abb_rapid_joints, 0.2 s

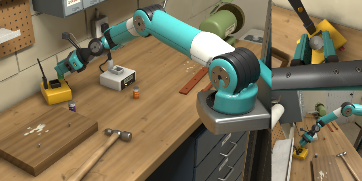R joints 60 76 54 -37 -1 153, 721 -641 132, 83 -24 -50, -28 -96 0, 24. Torso joints 841. Camera 638 830 853, -13 -86 -50, -99 16 -2
MoveAbsJ [60.4,76.0,54.4,-37.2,-1.0,153.0], vmax, fine, tool0;
g_MoveTo 24.1;
Set_torso [841.3];

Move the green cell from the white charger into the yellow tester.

MoveAbsJ [59.0,80.0,46.0,-36.1,1.8,156.3], vmax, fine, tool0;
g_MoveTo 0.0;
